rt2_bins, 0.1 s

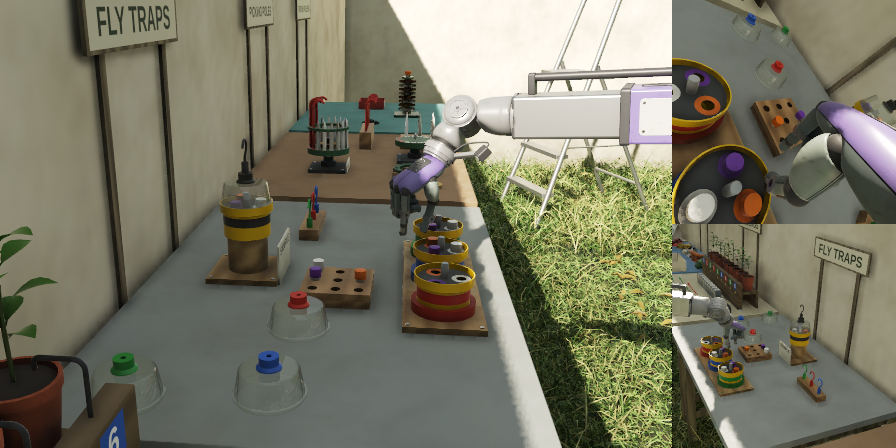R 724 -191 115, 1 0 -100, 87 50 1, 13, tips 15 24 122, 15 70 123, 6 35 83, -8 31 75, -18 31 66. Base. Camera 822 1070 521, 4 -95 -30, -100 -4 0

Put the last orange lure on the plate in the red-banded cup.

0 144 138 125 128 128 128 219 128 128 128 128 128 128 128 128 128 128 128 129 128 128 129 128 128 128
